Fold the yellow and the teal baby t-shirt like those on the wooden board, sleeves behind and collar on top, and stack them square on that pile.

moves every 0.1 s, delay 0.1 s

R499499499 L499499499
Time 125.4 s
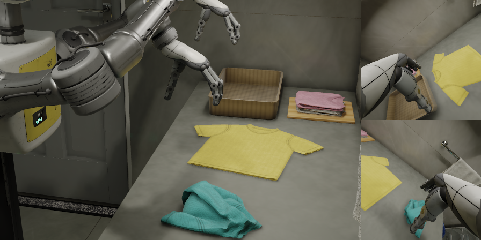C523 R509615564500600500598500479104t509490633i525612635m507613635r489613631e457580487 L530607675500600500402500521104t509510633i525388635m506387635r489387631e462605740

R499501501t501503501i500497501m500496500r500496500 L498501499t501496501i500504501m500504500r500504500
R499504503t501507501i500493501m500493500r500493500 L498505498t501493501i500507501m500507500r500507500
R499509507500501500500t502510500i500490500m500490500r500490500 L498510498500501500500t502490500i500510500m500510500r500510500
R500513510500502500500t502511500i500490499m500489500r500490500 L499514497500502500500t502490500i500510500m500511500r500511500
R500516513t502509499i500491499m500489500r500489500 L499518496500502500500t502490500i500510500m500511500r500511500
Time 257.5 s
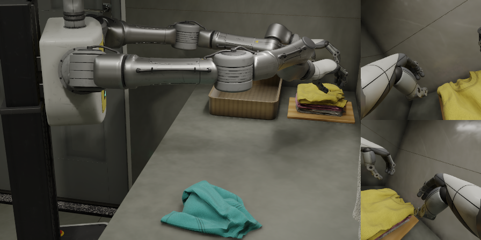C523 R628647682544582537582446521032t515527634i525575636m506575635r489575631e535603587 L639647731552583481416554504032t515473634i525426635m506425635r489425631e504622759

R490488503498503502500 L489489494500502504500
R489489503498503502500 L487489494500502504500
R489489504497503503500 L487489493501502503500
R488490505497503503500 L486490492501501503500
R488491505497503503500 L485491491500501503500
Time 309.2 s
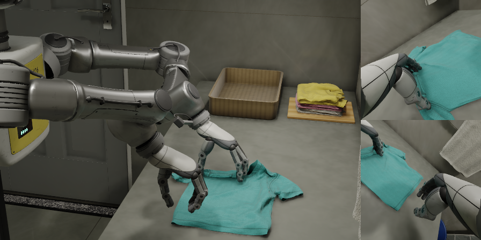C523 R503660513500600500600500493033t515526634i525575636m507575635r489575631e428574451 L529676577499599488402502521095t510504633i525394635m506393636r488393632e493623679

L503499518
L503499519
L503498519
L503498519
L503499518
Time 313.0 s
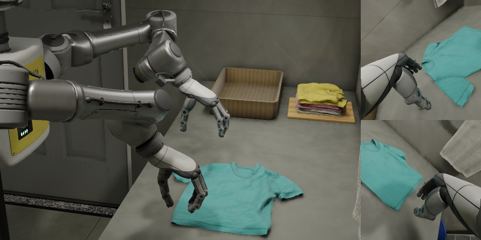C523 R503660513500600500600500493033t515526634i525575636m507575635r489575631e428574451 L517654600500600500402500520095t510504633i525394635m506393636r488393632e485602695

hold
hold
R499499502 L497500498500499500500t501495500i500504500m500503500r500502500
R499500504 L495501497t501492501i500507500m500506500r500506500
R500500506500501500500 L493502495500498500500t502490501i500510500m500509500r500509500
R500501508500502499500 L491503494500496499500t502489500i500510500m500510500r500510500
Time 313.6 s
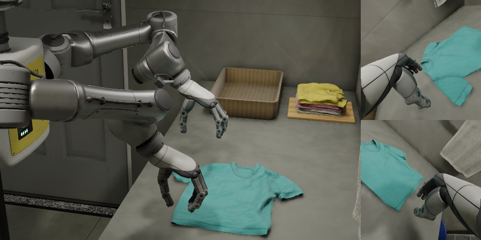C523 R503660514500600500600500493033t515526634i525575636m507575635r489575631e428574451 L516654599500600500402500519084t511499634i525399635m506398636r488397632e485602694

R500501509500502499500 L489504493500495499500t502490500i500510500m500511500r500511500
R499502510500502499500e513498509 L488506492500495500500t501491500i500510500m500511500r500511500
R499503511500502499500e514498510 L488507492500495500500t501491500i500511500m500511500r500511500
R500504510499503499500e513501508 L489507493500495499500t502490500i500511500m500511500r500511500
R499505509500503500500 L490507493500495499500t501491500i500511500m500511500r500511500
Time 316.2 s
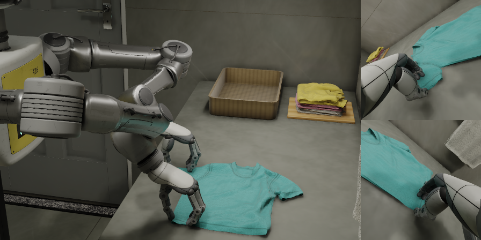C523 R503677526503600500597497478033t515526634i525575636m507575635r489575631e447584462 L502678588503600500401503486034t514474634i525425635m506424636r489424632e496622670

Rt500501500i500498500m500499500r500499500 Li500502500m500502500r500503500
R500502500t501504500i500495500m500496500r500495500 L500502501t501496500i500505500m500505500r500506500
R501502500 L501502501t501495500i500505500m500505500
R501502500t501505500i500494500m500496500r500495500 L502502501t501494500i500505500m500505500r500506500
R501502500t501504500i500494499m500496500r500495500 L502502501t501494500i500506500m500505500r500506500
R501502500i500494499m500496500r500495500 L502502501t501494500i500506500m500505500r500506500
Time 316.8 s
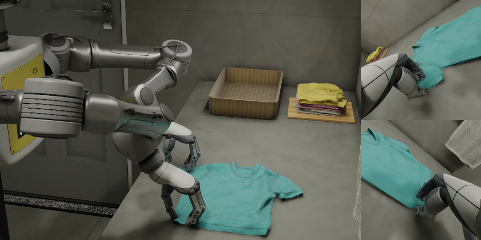C523 R504677526503600500597497478022t515531634i525569636m507570635r489569631e447584462 L503678588503600500401503486024t515471635i525431636m506431635r489432632e496622671

Rt501503500i500494500m500496500r500495500 L502502501t501494500i500506500m500505500r500506499
R501501500t501504500m500496500r500495500 L502502501t501493500i500506500m500505500r500506499
R502501499i500496500m500496500r500495500 L503502501t501493500i500506500m500505500r500506500
Rt501504500i500495500m500496501r500495500 Lt501492500i500506500m500505500
R501501500t501504500i500495500m500496500r500495500 L502502501t501492499i500507499m500505500r500505500
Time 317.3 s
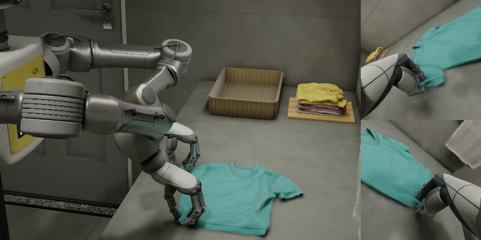C523 R505677525503600500597497478012t516535634i525562635m507563635r489561631e447584462 L504677588503600500401503486009t516465635i525440636m506439636r489441632e496622671

R501501500t501504500m500496500r500495500 L502502501t502491499i500507499m500505500r500506500
R501502500t501504500i500495500m500495500r500495500 L502502501t501492499i500507499m500506500r500506500
R501502500t501504500i500495500r500495500 L501502501t501493499m500505500r500505500
Rt501505500i500495500m500496500r500495500 L501502501t501497499i499505499m500506500
R500502500t501505500i500495499m500495500 Lt501489497i498506498m500503498
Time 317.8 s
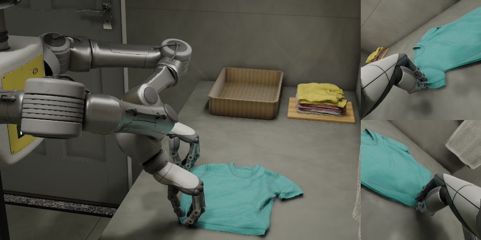C523 R506677525503600500597497478002t516538635i525555636m507557635r489553631e448584463 L505677589503600500401503486000t516461636i526445636m506445636r489448632e496621672

Rt501503500m500495500 L500503500t503476491i496512495m500506496
R499502500t500502499m500495500 Lt505464485i495518492m499509495
Rt501512497i498494498m499498499 Lt505462483i494520491m499510495
Rt503524492i496488495m499495497 Lt505463483
Rt505535485i494482492m499492495 Lt505463483
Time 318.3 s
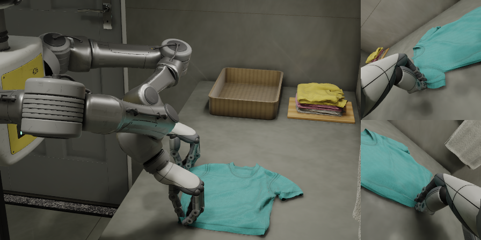C523 R506677525503600500597497478000t516538635i526553635m506554635r489552631e448584463 L505677588503600500401503486000t517459635i526446636m506445636r489449631e496622672

Rt505537483i494481491 Lt505463483
Rt505536483 Lt505463483i493519491
R499499500t505536483 L499498501t505463483m500510495
R498496500t505536483 L499494501500501501500t505463483
R497491501500499500500t505536483 L500487500500502501500t505464483
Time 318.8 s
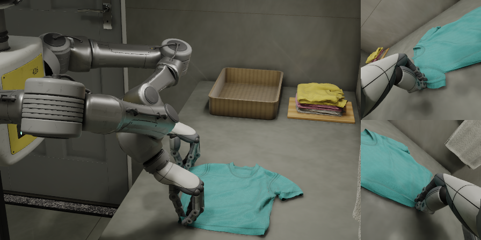C523 R506677525502600500597498478000t517540635i525553635m507553635r489552631e447583462 L505677589502600500401502487000t517458635i526445636m506445636r489449631e495621672

R496485501t505536483 L499481499500503500500t505464482
R496481501500499501500t505536483 L499476500500504500500t505464483
R496480501t505536483e495486501 L499473500500504501500t505464483
R495479502t505536483 L499472500500504501500t505464483
R495478502500500501500t505536483 L499472500500504501500t505464483e499477505
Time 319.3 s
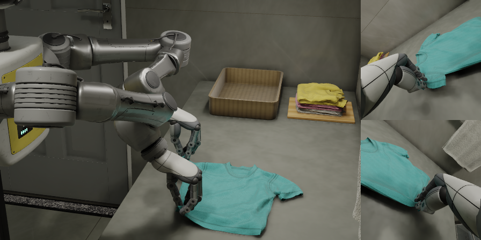C523 R504668526501600500598499479000t517540635i525553635m506553635r489552631e444577462 L505664588501600500400501493000t517458635i526445636m506445636r489449631e495612674

R494478501t505536483 L499472500500504501500t505464483
R493478501500499501500t505536483 L499472499500503500500t505464483
R492478502t505536483 L498472500500503500500t505464483
R492478502t505536483 L496473500500503500500t505464483
R491478502t505536483 L496472500500503500500t505464483
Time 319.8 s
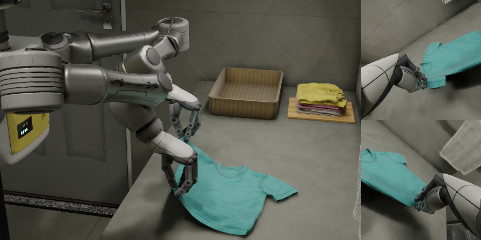C523 R501657526500600500598500480000t517540635i525553635m506553635r489552631e440572461 L505651588500600500400500499000t517458635i526445636m506445636r489449631e495603676

R490477502t505536483 L496472501500503500500t505464483
R490478502t505536483 L495473501500503500500t505464483
R490477503t505536483 L494473501500503500500t505464483
R489477502t505536483 L494473501500503501500t505464483e495480504
R489477502t505536483 L494472501500503501500t505464483
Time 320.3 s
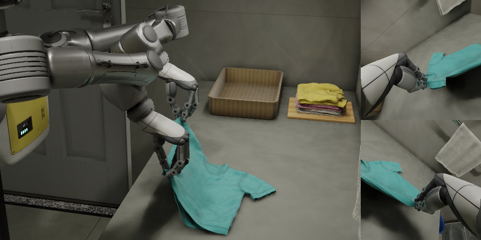C523 R496644528500600500598500480000t517540635i525553635m506553635r489552631e433564459 L502635588500600500400500505000t517458635i526445636m506445636r489449631e492591678

R489477502t505536483e490488500 L494472501501503500500t505464483
R490476502t505536483e489487500 L494472501500503500500t505464483
R490476502t505536483 L494473501500502500500t505464483
R490476503t505536483 L494473501500502500500t505464483
R491476502t505536483 L494473501500503500500t505464483
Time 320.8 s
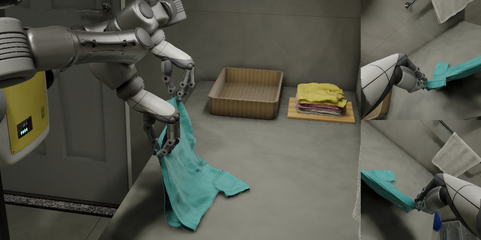C523 R491633528500600500598500480000t517540635i525553635m506553635r489552631e428559459 L500622589500600500400500509000t517458635i526445636m506445636r489449631e490583679

R491476502t505536483 L494472501t505464483
R491476502t505536483 L494473501500502500500t505464483
R491476502t505536483 L494473501500502500500t505464483
R491476502t505536483 L494473501500502500500t505464483e490479502
R491475502t505536483 L494472501500502500500t505464483e486474504
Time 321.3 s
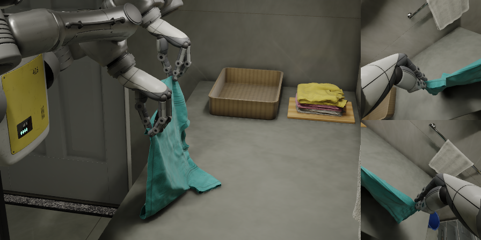C523 R487620529500600500598500480000t517540635i525553635m506553635r489552631e422555458 L497608589500600500401500514000t517458635i526445636m506445636r489449631e487575680

R491475501t505536483 L493472502500502500500t505464483e488478503
R491475501t505536483 L493473501500503500500t505464483e492485501
R492475502t505536483 L494473501t505464483
R492476502t505536483 L494473501500502500500t505464483
R492477502t505536483e492492502 L494475502500502500500t505464483
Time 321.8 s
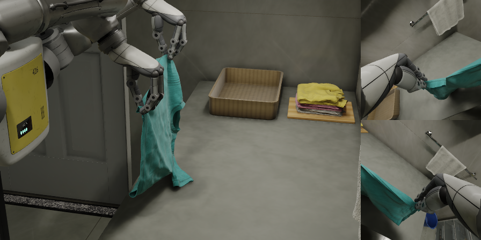C523 R482607530500600500598500480000t517540635i525553635m506553635r489552631e417551458 L494593590500600500402500518000t517458635i526445636m506445636r489449631e481564681

R493480501t505536483 L494478501500502500500t505464483
R494484501t505536483 L495484501t505464483e495492500
R496489501t505536483 L496489501500501500500t505464483e494492501
R498493501t505536483 L498494501t505464483e496495501
Rt505536483 L499497500t505464483
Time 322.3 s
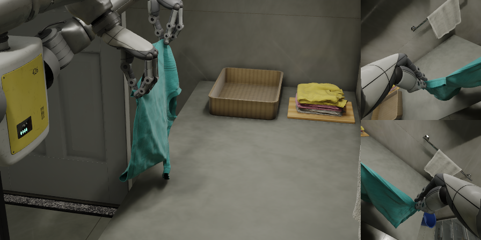C523 R480599531500600500598500480000t517540635i525553635m506553635r489552631e413548459 L492585590500600500402500520000t517458635i526445636m506445636r489449631e477559681

Rt505536483 L499499500t505464483
R499500500t505536483 Lt505464483
Rt505536483 Lt505464483
Rt505536483 Lt505464483
Rt505536483 Lt505464483
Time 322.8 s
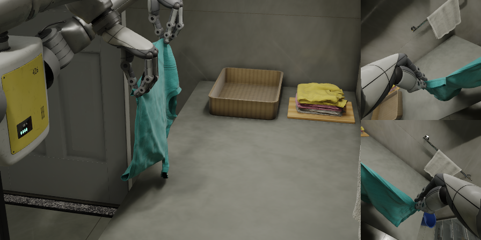C523 R480598531500600500598500480000t517540635i525553635m506553635r489552631e413547459 L492584590500600500402500520000t517458635i526445636m506445636r489449631e477558681

R498500500t505536483 Lt505464483
Rt505536483 Lt505464483
Rt505536483 Lt505464483
R499499501t505536483 Lt505464483
Rt505536483 Lt505464483
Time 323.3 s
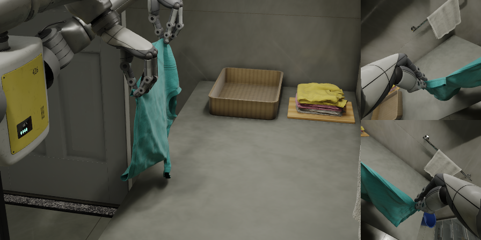C523 R480599530500600500598500480000t517540635i525553635m506553635r489552631e413548459 L492584590500600500402500520000t517458635i526445636m506445636r489449631e477558681

Rt505536483 Lt505464483
Rt505536483 Lt505464483
Rt505536483 Lt505464483
Rt505536483 Lt505464483
Rt505536483 Lt505464483
R500500500t505536483 L500500500t505464483
R503501499t505536483 L503501500t505464483
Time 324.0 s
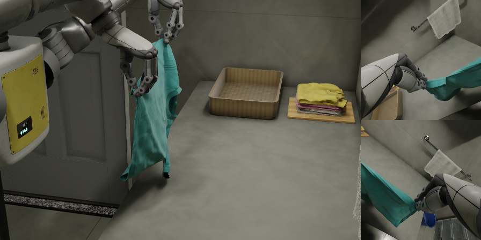C523 R480599531500600500598500480000t517540635i525553635m506553635r489552631e413547459 L492584590500600500402500520000t517458635i526445636m506445636r489449631e477558681

R508503498t505536483 L507503499t505464483
R512505498t505536483 L512506498t505464483
R515507497t505536483 L515508497t505464483
R517509496t505536483 L518509497t505464483
R518510497t505536483 L519510496t505464483
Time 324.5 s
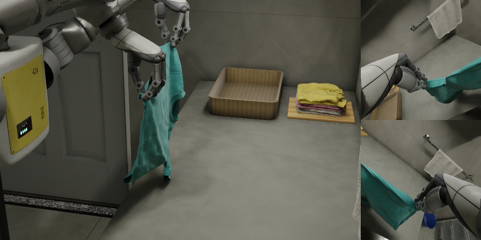C523 R485601529500600500598500480000t517540635i525553635m506553635r489552631e416549459 L497587589500600500402500520000t517458635i526445636m506445636r489449631e479561681

R518510497t505536483 L519510496t505464483
R518511496t505536483 L519511497t505464483
R517511496t505536483e510504503 L519511497500500499500t505464483
R517511497t505536483 L519511496t505464483
R516510497t505536483 L519511496t505464483
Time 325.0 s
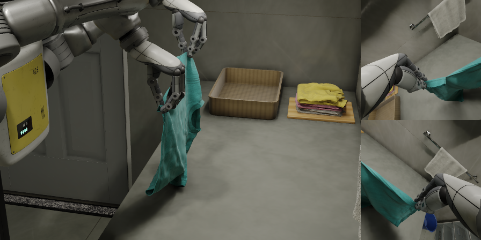C523 R496608527499600500598500480000t517540635i525553635m506553635r489552631e422552460 L510594587500600500402500521000t517458635i526445636m506445636r489449631e484567678

R516511497t505536483 L518512496t505464483
R516512496t505536483 L518512496t505464483
R516513497t505536483 L517513496t505464483
R516513497t505536483 L517514497t505464483
R516513497t505536483 L517514497t505464483
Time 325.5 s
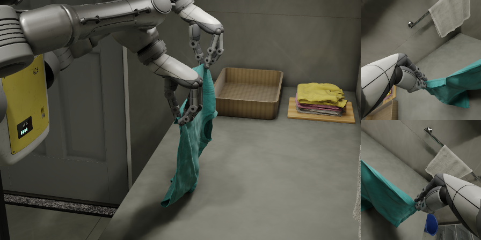C523 R506615525500600500598500480000t517540635i525553635m506553635r489552631e428556461 L520601584500600500402500521000t517458635i526445636m506445636r489449631e487573676

R515514497t505536483 L517514497t505464483
R515514496t505536483 L517514496t505464483
R515514496t505536483 L516515496t505464483e505509495
R515514496t505536483 L516515496t505464483
R514515496t505536483e511507504 L516515497t505464483
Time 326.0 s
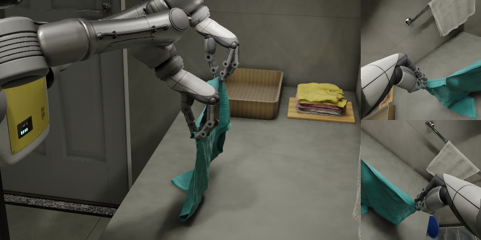C523 R515623523499600500598500480000t517540635i525553635m506553635r489552631e434561462 L530609582500600500402500521000t517458635i526445636m506445636r489449631e490578674

R514515496t505536483 L516515496t505464483
R514515497t505536483 L515515496t505464483
R514515496t505536483 L515515496t505464483
R513516496t505536483 L515516496t505464483
R513516496t505536483 L515516496t505464483
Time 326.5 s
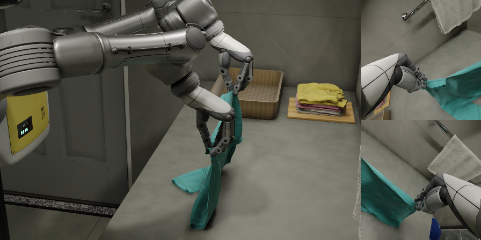C523 R523631521500600500598500480000t517540635i525553635m506553635r489552631e439565464 L539618580500600500402500520000t517458635i526445636m506445636r489449631e493584671

R513516496t505536483 L514517496t505464483
R513515496t505536483 L514517496t505464483
R513516496t505536483 L514516495t505464483
R513516496t505536483 L514517496t505464483
R513517495t505536483 L514517496t505464483
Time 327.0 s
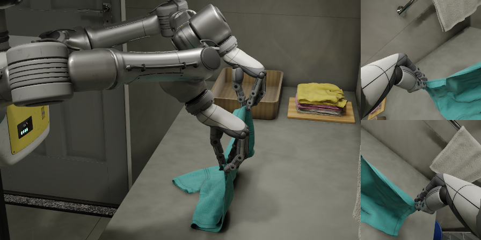C523 R531641518500600500598500480000t517540635i525553635m506553635r489552631e444571465 L547628577500600500402500521000t517458635i526445636m506445636r489449631e496590667

R512517496t505536483 L514517495t505464483
R512517496t505536483 L513517496t505464483
R512516496t505536483 L513517495t505464483
R511516496t505536483 L513517496t505464483e504510490
R511516495t505536483 L513517496t505464483e504509489
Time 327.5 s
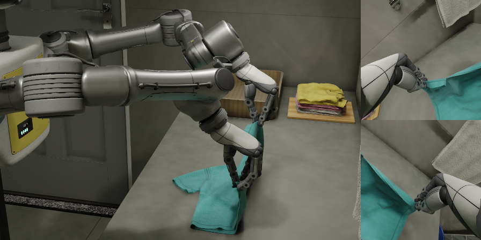C523 R537649516500600500598500480000t517540635i525553635m506553635r489552631e448576466 L555636575500600500402500521000t517458635i526445636m506445636r489449631e498595664

R511516496t505536483 L513517495t505464483
R511517496t505536483 L513518496t505464483
R512517496t505536483 L513517496t505464483
R511516496t505536483 L513517496t505464483
R511515497t505536483 L513517496t505464483
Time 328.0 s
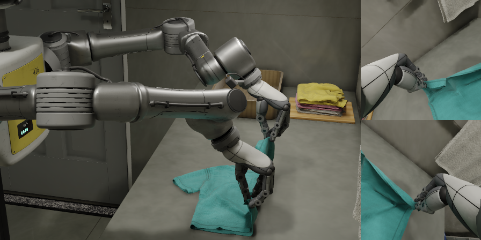C523 R544659514500600500598500480000t517540635i525553635m506553635r489552631e452583468 L562646572500600500402500521000t517458635i526445636m506445636r489449631e499600659

R511515496t505536483 L513517496t505464483
R510515496t505536483 L514517496t505464483
R510514497t505536483 L513517496t505464483
R509512497t505536483 L512514497t505464483
R507509499t505536483 L510511497t505464483
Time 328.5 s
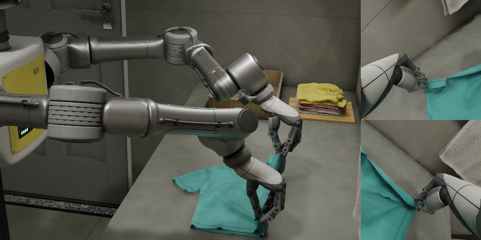C523 R551668511500600500598500480000t517540635i525553635m506553635r489552631e456591471 L571657569500600500402500521000t517458635i526445636m506445636r489449631e501608653

R504506499t505536483 L507507499t505464483
R502504499t505536483 L503505499t505464483
Rt505536483 Lt505464483
Rt505536483 Lt505464483
Rt505536483 Lt505464483
